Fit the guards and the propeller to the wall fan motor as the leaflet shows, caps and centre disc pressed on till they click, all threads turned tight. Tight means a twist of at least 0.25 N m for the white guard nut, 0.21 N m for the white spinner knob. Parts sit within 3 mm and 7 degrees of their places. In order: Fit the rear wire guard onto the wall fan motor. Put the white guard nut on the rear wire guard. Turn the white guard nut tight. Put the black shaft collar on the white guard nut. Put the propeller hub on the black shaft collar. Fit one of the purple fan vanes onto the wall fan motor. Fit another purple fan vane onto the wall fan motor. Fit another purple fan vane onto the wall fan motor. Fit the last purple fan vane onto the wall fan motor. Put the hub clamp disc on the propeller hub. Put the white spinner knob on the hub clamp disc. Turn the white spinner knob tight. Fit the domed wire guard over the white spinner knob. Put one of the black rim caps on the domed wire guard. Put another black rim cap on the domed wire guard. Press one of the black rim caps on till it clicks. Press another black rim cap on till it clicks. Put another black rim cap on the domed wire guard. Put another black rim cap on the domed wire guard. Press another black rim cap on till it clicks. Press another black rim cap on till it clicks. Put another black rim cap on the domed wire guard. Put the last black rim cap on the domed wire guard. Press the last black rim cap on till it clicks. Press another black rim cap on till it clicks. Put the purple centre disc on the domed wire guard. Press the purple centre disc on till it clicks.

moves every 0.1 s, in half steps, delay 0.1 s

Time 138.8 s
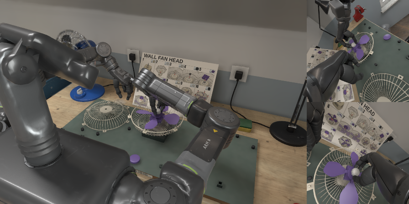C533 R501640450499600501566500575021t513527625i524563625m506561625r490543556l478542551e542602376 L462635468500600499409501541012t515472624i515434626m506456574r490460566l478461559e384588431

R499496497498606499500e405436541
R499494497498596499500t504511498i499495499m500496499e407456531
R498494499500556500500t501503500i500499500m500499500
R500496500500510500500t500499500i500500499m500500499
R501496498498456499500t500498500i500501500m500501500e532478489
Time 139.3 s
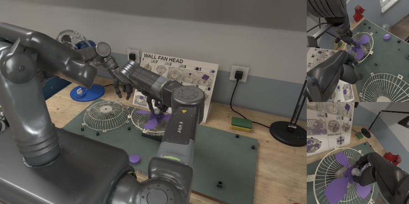C533 R501640450500600501600500503022t512527625i524564625m506563625r490543556l478542551e522591385 L462635469501600499409501541012t515472624i515434626m506456574r490460566l478461559e384588431

R501496498498416499500t501498500i500502500m500501500e567464472
R500496496497398501500t500498499i500503500m500501499
R500500496497396501500t501496499i500505500m500505499r500499502l500499501
R500498496499398502500t501497499r500498503l500498504
R500498496499396502500t502499500r500498507l501497504
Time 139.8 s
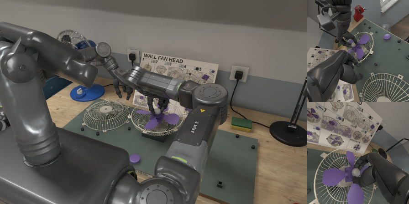C533 R500640450501600500574499567029t513523624i524567625m506566625r490543556l478542551e539586377 L462635469500600499409501541012t515472624i515434626m506456574r490460566l478461559e384588431

R500498496498396499500t502501500r500500505l501499505
R502498496500400500500i500501500m500501500r500499503
R501498498499404502500r500500502l500500503e540518468
R501498498499412502500t500501500r500500502
R503496499499416502500r500500502l500500502
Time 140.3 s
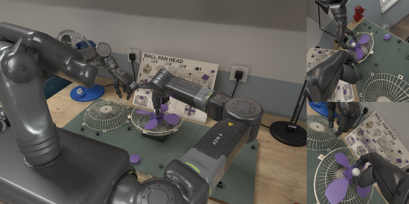C533 R500640450501600500480501598034t515522624i524571625m506570625r490541563l478539557e556591365 L462635468500600499409501541012t515472624i515434626m506456574r490460566l478461559e384588431

R501498498499418502500r500500502
R501500498499416502500t500502500i500498500m500498500r500499502l501500502
R499498497499414502500t500504500i500499500m500499500r500499501l501500500
R499498497500412500500t500501500l501500501
R499498497500406500500t500502500
